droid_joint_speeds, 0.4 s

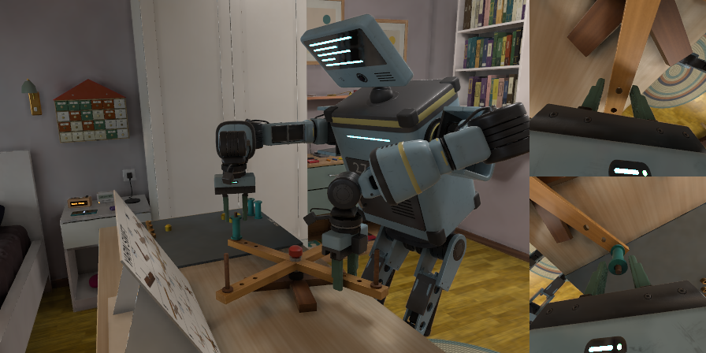R joints 114 20 -87 77 -91 94 -6, 573 -102 132, 0 -2 -100, 89 -45 1, 39. L joints 132 44 -124 103 -82 67 -24, 496 253 60, 0 0 -100, -98 -21 0, 46. Torso joints 430. Base. Camera 1079 838 482, -53 -82 -22, -84 55 -3

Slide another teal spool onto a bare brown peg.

[0.00, 0.00, 0.00, 0.00, 0.00, 0.00, 0.00, 0.53, 0.00, 0.01, 0.01, 0.00, 0.01, 0.00, 0.00, 0.53, 0.000, 0.000, 0.000, 0.000]
